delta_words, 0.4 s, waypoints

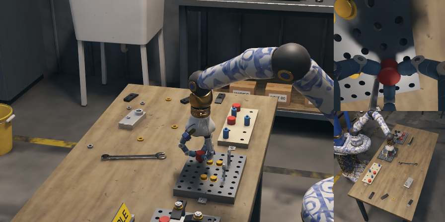R 83 897 1508, 0 100 1, -49 -1 87, 25, tips 0 -21 132, 18 10 132, -18 10 132. Base. Camera 944, -1 44 90, 100 2 0

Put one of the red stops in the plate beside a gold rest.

R down 10 close 15t500506497i490496494m510496495
